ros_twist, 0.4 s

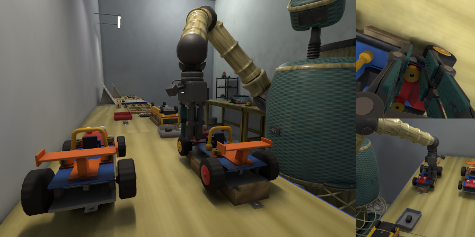R 605 151 106, 0 0 -100, 19 -98 0, 22. Camera 758 682 246, -20 -96 -18, -98 21 0

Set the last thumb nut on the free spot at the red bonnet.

twist: {linear: {x: 0.001, y: -0.005, z: 0.000}, angular: {x: 0.00, y: -0.01, z: -0.21}}
gripper: {position: 0.037}
